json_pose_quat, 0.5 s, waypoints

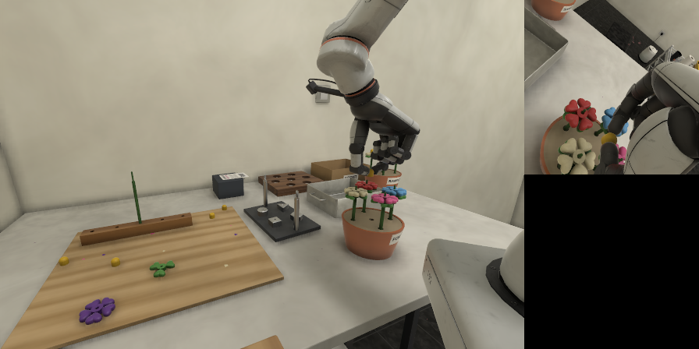R 265 -313 201, 1 1 -100, -68 -73 -2, 4, tips 25 48 154, 26 83 157, 9 63 92, -15 60 82, -31 59 74. Base. Camera 290 298 365, 37 -89 -27, -92 -38 -1
{"arm": {"position": [0.265, -0.313, 0.201], "rotation": [0.009, -0.930, 0.367, -0.003], "gripper": 0.004, "thumb": [0.025, 0.048, 0.154], "index": [0.026, 0.083, 0.157], "middle": [0.009, 0.063, 0.092], "ring": [-0.015, 0.060, 0.082], "little": [-0.031, 0.059, 0.074]}, "base": [0.000, 0.000, 0.000]}

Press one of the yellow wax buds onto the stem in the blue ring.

{"arm": {"position": [0.199, -0.344, 0.201], "rotation": [0.000, -0.930, 0.367, 0.000], "gripper": 0.000, "thumb": [0.025, 0.051, 0.153], "index": [0.027, 0.079, 0.156], "ring": [-0.015, 0.060, 0.081], "little": [-0.030, 0.058, 0.075]}}
